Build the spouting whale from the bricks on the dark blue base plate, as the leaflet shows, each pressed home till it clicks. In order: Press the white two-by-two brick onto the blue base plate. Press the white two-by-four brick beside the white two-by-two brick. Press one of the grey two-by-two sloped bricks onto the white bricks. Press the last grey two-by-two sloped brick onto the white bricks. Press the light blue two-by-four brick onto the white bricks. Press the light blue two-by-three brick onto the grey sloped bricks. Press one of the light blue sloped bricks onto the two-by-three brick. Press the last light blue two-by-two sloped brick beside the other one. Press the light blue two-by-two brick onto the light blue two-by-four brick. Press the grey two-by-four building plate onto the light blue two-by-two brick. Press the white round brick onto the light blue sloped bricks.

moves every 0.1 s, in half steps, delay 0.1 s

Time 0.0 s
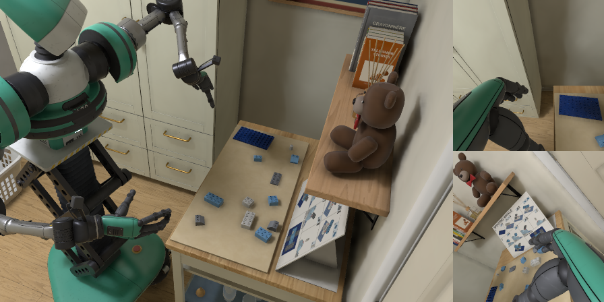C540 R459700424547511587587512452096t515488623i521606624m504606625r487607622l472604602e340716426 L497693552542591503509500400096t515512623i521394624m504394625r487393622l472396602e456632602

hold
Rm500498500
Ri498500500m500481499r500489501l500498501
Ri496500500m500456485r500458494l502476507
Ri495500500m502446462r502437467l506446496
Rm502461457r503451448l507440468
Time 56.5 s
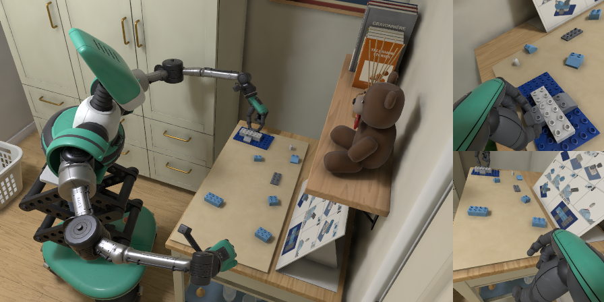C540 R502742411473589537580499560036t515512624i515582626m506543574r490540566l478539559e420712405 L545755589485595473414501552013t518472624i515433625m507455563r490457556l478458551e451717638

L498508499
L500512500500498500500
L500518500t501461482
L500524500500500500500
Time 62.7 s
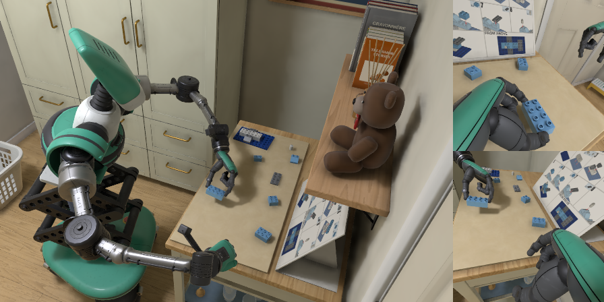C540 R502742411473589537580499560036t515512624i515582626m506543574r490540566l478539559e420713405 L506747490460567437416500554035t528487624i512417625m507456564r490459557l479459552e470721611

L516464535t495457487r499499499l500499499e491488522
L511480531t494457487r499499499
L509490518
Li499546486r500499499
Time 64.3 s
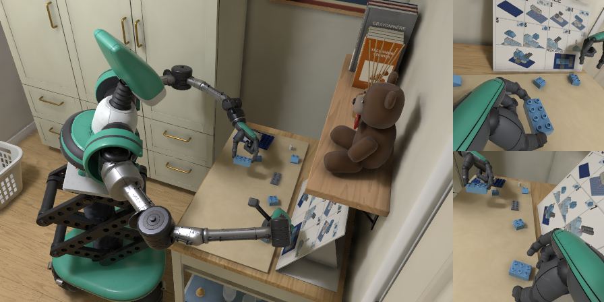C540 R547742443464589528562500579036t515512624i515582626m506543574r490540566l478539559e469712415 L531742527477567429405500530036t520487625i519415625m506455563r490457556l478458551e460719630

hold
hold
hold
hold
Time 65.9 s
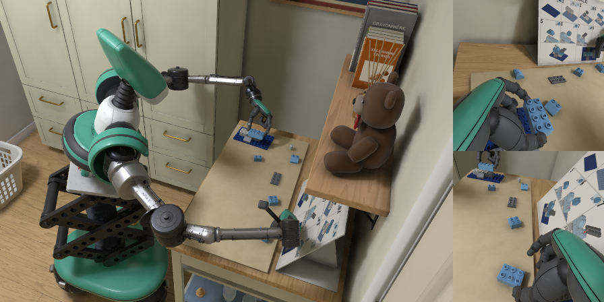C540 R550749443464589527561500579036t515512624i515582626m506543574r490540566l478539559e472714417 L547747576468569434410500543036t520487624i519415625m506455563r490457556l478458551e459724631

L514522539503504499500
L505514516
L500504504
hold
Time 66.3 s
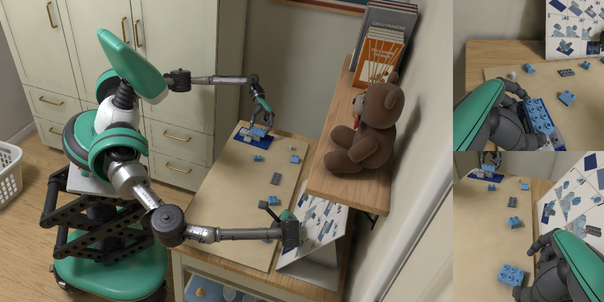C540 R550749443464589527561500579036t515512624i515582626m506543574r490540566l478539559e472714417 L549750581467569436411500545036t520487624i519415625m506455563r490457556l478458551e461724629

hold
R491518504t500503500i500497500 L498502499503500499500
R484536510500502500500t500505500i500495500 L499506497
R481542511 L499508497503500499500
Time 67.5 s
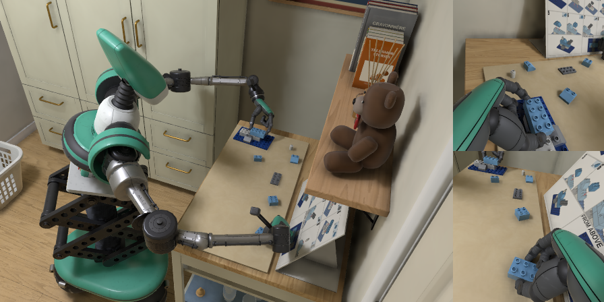C540 R545759446464589528562500579018t515523624i515568626m506543574r490540566l478539559e467716414 L549752581468571437411500545036t520486624i519415625m506455563r490457556l478458551e460724629

Rt500501500i500497500
Rt502516496i503483495m500500498r500500499l501500499
Rt503532488i506469486m500500497r500500497l501500497
Rt505542481i508460478m500500497
Rm500500497r500500497l501500497 L501502503500498500500
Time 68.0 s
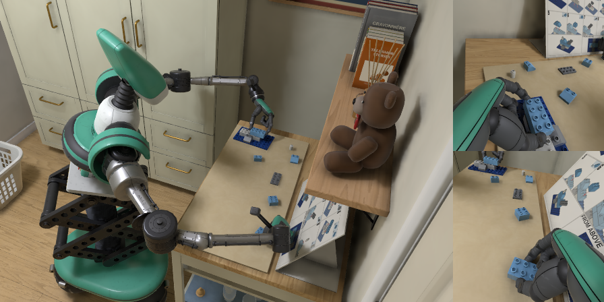C540 R545759446464589528562500579014t515525624i515565625m506544572r490540564l479539557e467716414 L549752581468571437411500545036t520486624i519415625m506455563r490457556l478458551e460724629

Rt505542481m500500497r500500497 L501502503500496500500
Ri508460479m500500497l500501498
Ri508460478m500500497r500500497l500500498 L499502502
hold
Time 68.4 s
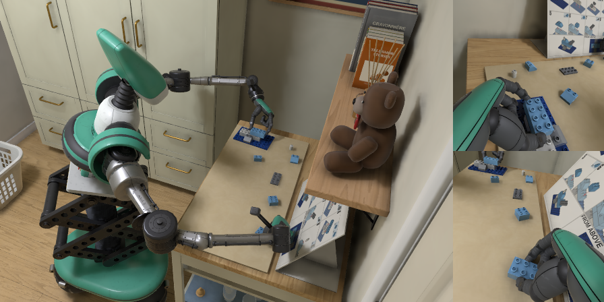C540 R545759446464589528562500579014t515526624i515565625m507544568r490540561l479540555e467716414 L549752581469571436410500544036t520486624i520415625m506455563r490457556l478458551e460725630

Rm500500497r500501497l500501498 L500502500500502500500
L500508500
Rm500500497 L500514500499500497500
Rm500501498r499501499l500501499 L498520499499500497500t501458486
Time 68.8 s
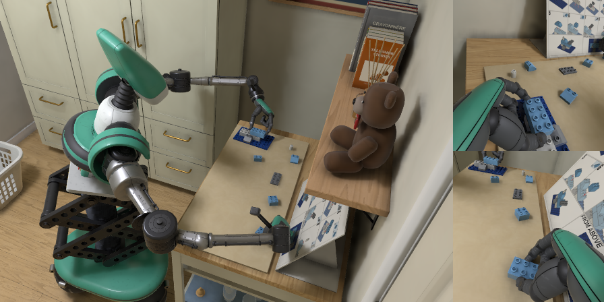C540 R545759446464589528562500579014t515526624i515565625m507544565r491541557l479540552e467716414 L549752581469570436410500544036t521487624i520415625m506455563r490457556l478458551e460725630

L498526499499500497500
L498530499
Rm500501499r500501499l500501499 L498532499501500498500
L499532497t497457486i499545487
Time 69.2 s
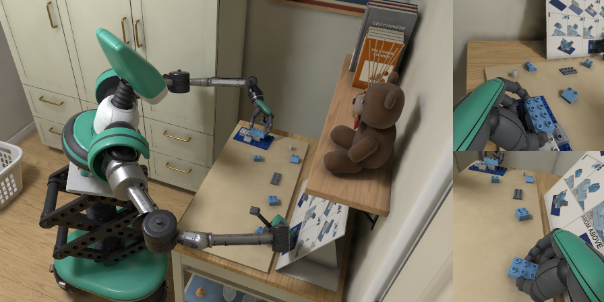C540 R545759447464589528562500579014t515526624i515565625m507545563r490542557l478541551e467716414 L549753582470570435410503544036t523486624i521414625m506455563r490457556l478458551e459726629

hold
hold
hold
L500516500t497477496i503524498
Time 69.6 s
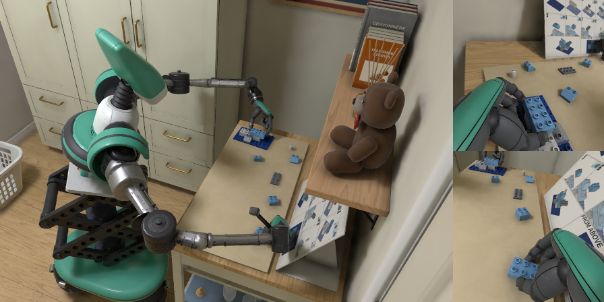C540 R545759446464589528562500579015t515526624i515565625m507546562r490542556l478542551e467716414 L549754581470570435411504545035t524486624i512415624m506455563r490457556l478458551e460727629

L500506500t499500500i500500501
L500502500t500501500i500499500
L501500498t500501500i499499500
L501496498t499501500i499499500
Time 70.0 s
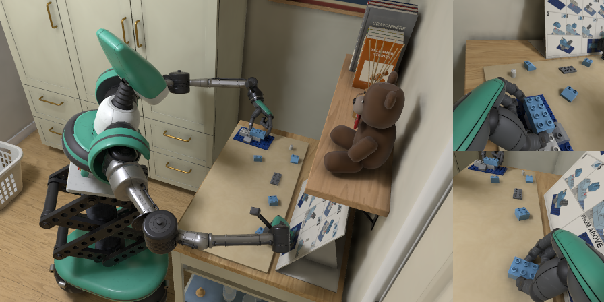C540 R545759446464589528562500579015t515526624i515565625m507546562r490542556l478542551e467717413 L549754581470571436411503545039t524488624i513412625m506455563r490457556l478458551e459727630

L500494500t500501500i500498500
L500488500t497510500i501493500m500501504r500501504l500500502
L500480500t494512500i502493500m500501506l500501503
L498470499t493508500i502496500m500500506r500502507l501502506e502482505
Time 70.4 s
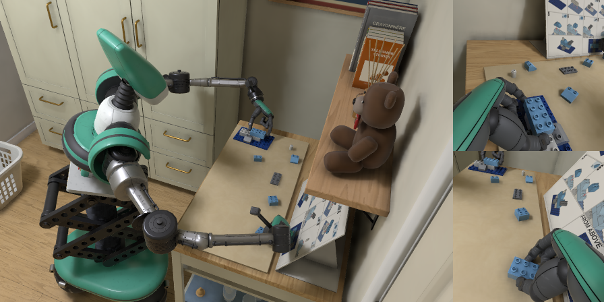C540 R545759446464589528562500579015t515526624i515565625m507546562r490542556l478542551e467716413 L549752581470571436410503544048t522495624i513407625m506456565r490458558l478459552e459726630

L498466499t495502500i502501500m500500506e502480505
L500476500t497499500i501503500m500500505r500499503l500500503
L500492500m500501504r500500502l500500502
Lt499499500r500500502
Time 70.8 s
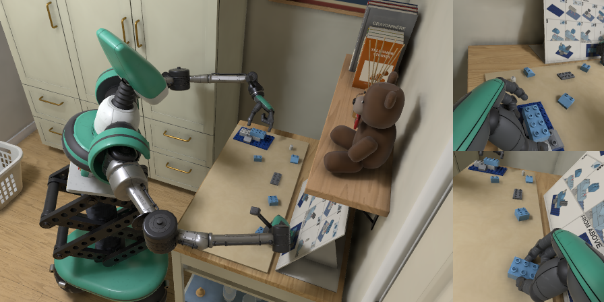C540 R545759446464589528562500579015t515526624i515565625m507546562r490542556l478542551e467716413 L549747581471571436410503544052t516499624i515407625m506456573r490459563l478460557e459723631

Lm500500501
R499498502 L497496501t500496500i500505500r500501501l501501501
R496486516 L493480505499494502500t500494500i500507500
R493474535500498500500 L488462514496484503500t500494500i500507500l500500501
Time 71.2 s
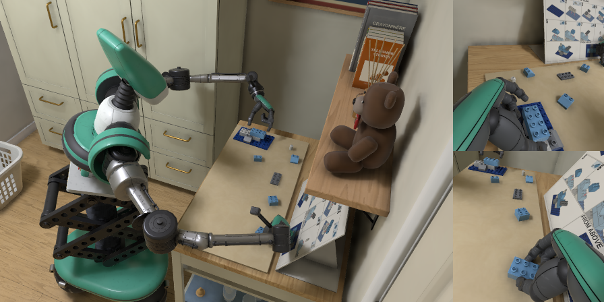C540 R545758448464589528562500579015t515526624i515565625m507546562r490542556l478542551e466716413 L549745581471570435410502543046t515495624i515412625m506456574r490460566l479461559e458723632

R493468566500496500500 L470450536494462504500t500494500i500506500
R492468595500496500500 L451450556491442504500t500495500
R490470612500496500500 L440458564488432505500t500495500i500506500e365474592
R490472612500494500500e519496512 L439468561487430504500t500487499i501514499m500500497r500499498l501500498e364464572
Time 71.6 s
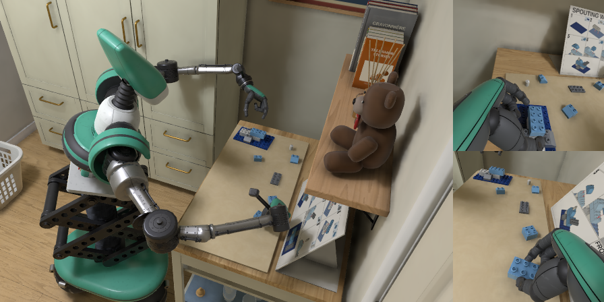C540 R543752466464589526559500580015t515526624i515565625m507546562r490542556l478542551e468716414 L541735591496566425400502507036t515489624i515419625m506456574r490460566l478461560e438719648

R492476611e525496517 L439480557486430502500t500499500i500502500m500501500r500500501l501500500
R493478614503496499500e529498522 L441486553485434499500i500495500m500500501r500500501
R492482613503494499500 L455496540487452498500l500500501
R492482613 L472502524493470501500
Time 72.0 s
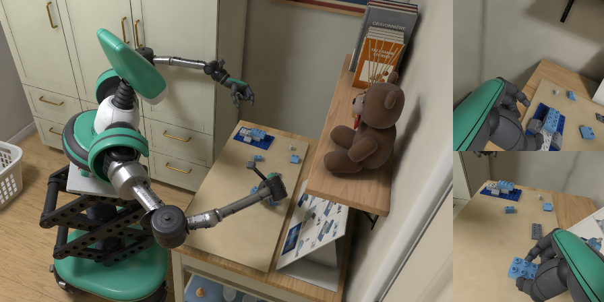C540 R542747489463589525556500583015t515526624i515565625m507546562r490542556l478542551e474716419 L531732602532558425408501462034t515487624i515420625m506457574r490460566l479461560e413712656

R493482614500496500500 L488506510496486503500
R493484614502494501500
R492486613502494501500e545498548 L500500500500500500500
R492486613500496500500e543492551
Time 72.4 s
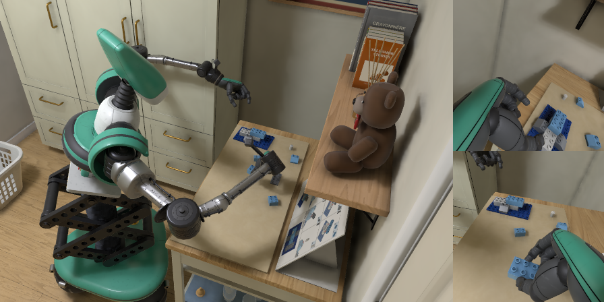C540 R540744514461589524553500585015t515526624i515565625m507546562r490542556l478542551e484716429 L530733603536557427410500456035t515488624i515419625m506456574r490460566l479461560e410712656

R492486613501496498500 L500500500
R492488613503496499500
R492492613502496501500
R493492614500496500500
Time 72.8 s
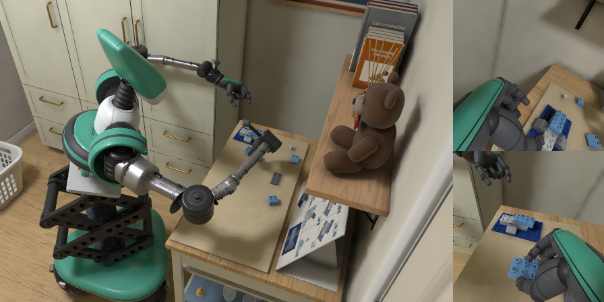C540 R538742538460589523550500587015t515526624i515565625m507546562r490542556l478542551e493716443 L530733603536558427410500456035t515488624i515419625m506456574r490460566l479461560e410712656

R492494615501494498500e534492583
R491496614501494498500e529488584
R492500613501496498500e524490589
R492506613503496499500e517496594
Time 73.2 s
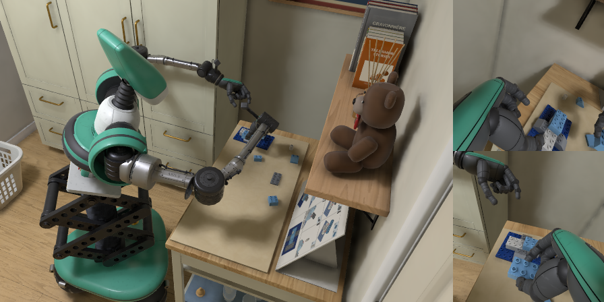C540 R537741562460589521546500589015t515526624i515565625m507546562r490542556l478542551e499714462 L530733603536558427410500456035t515488624i515419625m506456574r490460566l479461560e410712656

R492518611503496499500e511502598
R493530602500496500500e503506594
R497538568e499512563
R500534531501500498500e498514526
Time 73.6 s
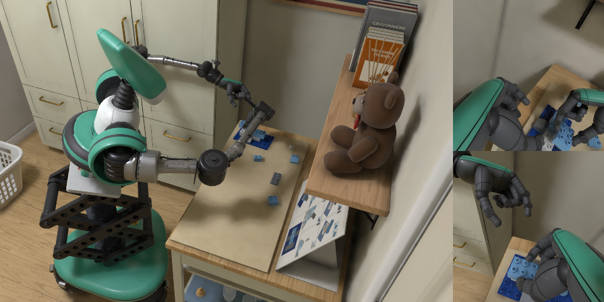C540 R535747582458589520543500590015t515526624i515565625m507546562r490542556l478542551e500715480 L530733604536558427410500456035t515488624i515419625m506456574r490460566l479461560e410712656

R502522505
hold
hold
R500500500
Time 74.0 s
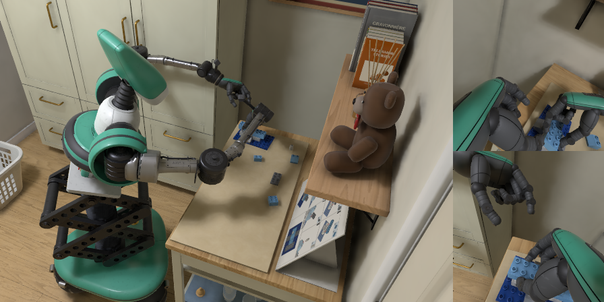C540 R535749583459589520543499590015t515526624i515565625m507546562r490542556l478542551e500716481 L530733603536558427410500456035t515488624i515419625m506456574r490460566l479461560e410712656

hold
hold
R504504497499502497500
R509510496496502495500
R508512497
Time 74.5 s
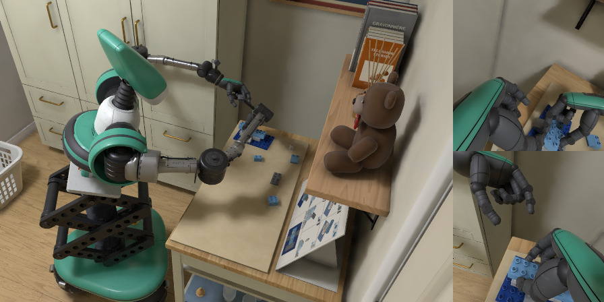C540 R536750583461590520544499590015t515526624i515565625m507546562r490542556l478542551e500716481 L530733603536558427410500456035t515488624i515419625m506456574r490460566l479461560e410712656

R504510500
R501510498
R501508498
hold
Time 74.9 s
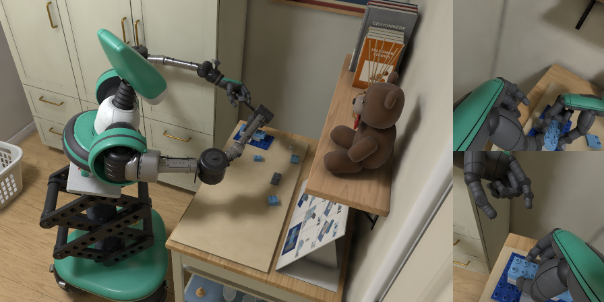C540 R537752583461590519544500590014t516526624i515566625m507546562r490542556l478542551e500717481 L530733603536558427410500456035t515488624i515419625m506456574r490460566l479461560e410712656

hold
hold
R499506497
R497506496500498500500
R500506496
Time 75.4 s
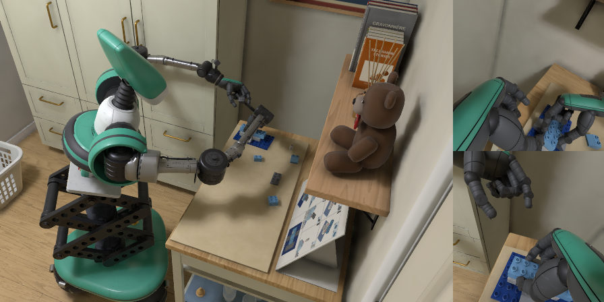C540 R537752582461590519544500590014t516527624i515566625m507546562r490542556l478542551e500717481 L529733603536558427410500456035t515488624i515419625m506456574r490460566l479461560e410712656

hold
hold
hold
R500510500500502500500
R500516500
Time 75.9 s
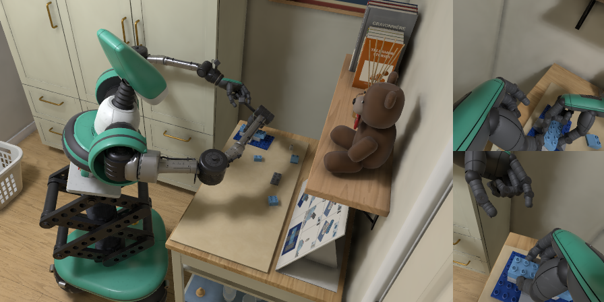C540 R537753582461590519544499590014t516527624i515566625m507546562r490542556l478542551e500718481 L529733603536558427410500456035t515488624i515419625m506456574r490460566l479461560e410712656

R501522498
R501530498500500500500
R501532498
R499534497498500499500
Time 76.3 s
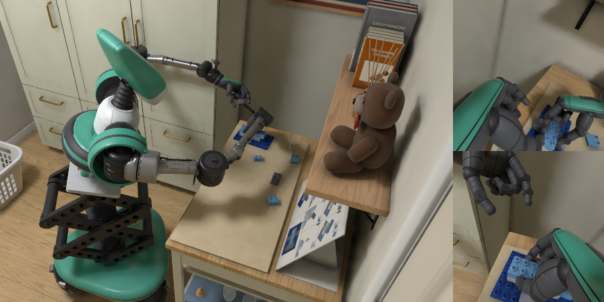C540 R537754582462590521544498590014t517527624i516566625m507546562r490542556l478542551e500719480 L529733603536558427410500456035t515488624i515419625m506456574r490460566l479461560e410712656

R500534500498500499500
R500534500
hold
hold
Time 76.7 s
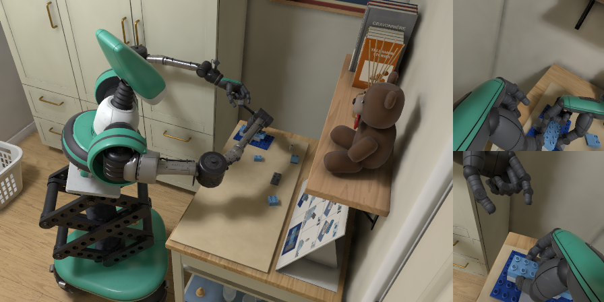C540 R537754582462590522544497590014t517527624i516566625m507546562r490542556l478542551e500719480 L529733603536558427410500456035t515488624i515419625m506456574r490460566l479461560e410712656

R500520500t502531488i505467486
R500508500t500511497i501488497
R500502500t500499500i500501500
R498500499
R498498499t500499500i500502500
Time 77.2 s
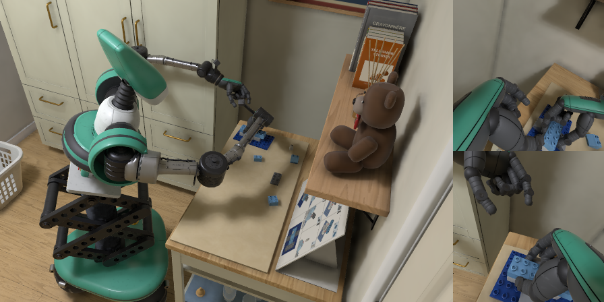C540 R537754582462590520544498590017t517524624i516568625m507546562r490542556l478542551e500719480 L530733603536558427410500456035t515488624i515419625m506456574r490460566l479461560e410712656

R498494499t500499500i500502500
R502482496500504500500t500494500i500505500m500499502r500499501l500499501
R509466487500510500500t499489500i500512500m500498506r500497503
R529456465500526500500t498489500i499512500m500498507r500498506l500499504e503468459
